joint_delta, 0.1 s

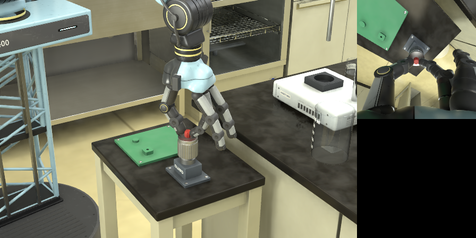R joints -6 41 5 97 -5 42 -10, 748 123 123, 0 0 -100, 92 40 0, 10, tips 0 -19 176, 30 97 176, 0 15 178, -30 96 176. Torso joints 532. Camera 1684 -682 763, -69 57 -45, 64 77 -1

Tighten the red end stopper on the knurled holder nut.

R452499435497560505704490t500511496i500500500m500484492r500500500
